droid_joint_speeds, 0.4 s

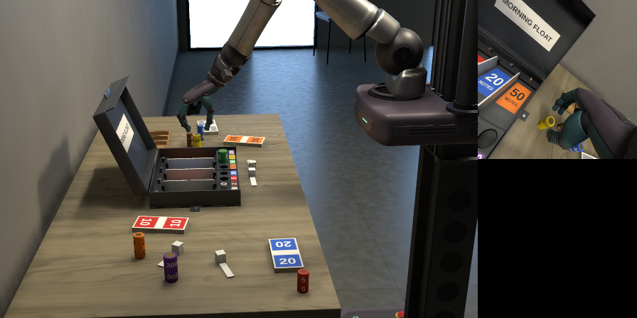R joints 5 51 -33 99 -80 -37 73, 567 -213 84, 0 0 -100, 100 -1 0, 38, tips 15 21 124, 24 73 126, 6 73 126, -10 40 66, -21 39 60. Torso joints 757. Base. Camera 529 1523 671, -4 -93 -37, -100 5 -1

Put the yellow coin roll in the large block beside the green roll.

[0.03, 0.10, 0.04, -0.04, 0.11, 0.01, -0.10, 0.69, -0.001, 0.016, 0.000, 0.000, -0.016, 0.000, 0.000, -0.015, 0.000, 0.000, 0.000, 0.000, 0.000, 0.000, 0.000, 0.000, 0.000, 0.000, 0.000]
